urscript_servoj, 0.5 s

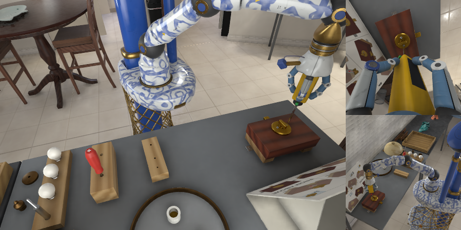R joints -20 47 19 51 -11 84 -86, 577 287 234, -2 4 -100, -50 87 4, 34, tips 0 -17 145, 22 18 145, -29 10 145. Torso joints 517. Base. Camera 868 -291 649, -67 30 -68, 46 89 -5
servoj([-0.3440, 0.8145, 0.3259, 0.8897, -0.1923, 1.4654, -1.5012])
rq_move(193)
set_thumb([0.000, -0.017, 0.145])
set_index([0.022, 0.018, 0.145])
set_middle([-0.029, 0.010, 0.145])
set_torso([0.517])
set_base([0.000, 0.000, 0.0000])

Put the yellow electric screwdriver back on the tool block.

servoj([-0.2524, 0.6287, 0.3356, 1.1054, -0.1618, 1.3895, -1.5111])
rq_move(220)
set_thumb([0.001, 0.004, 0.133])
set_index([-0.014, -0.004, 0.119])
set_middle([0.014, -0.002, 0.119])
set_base([0.000, 0.000, 0.0003])
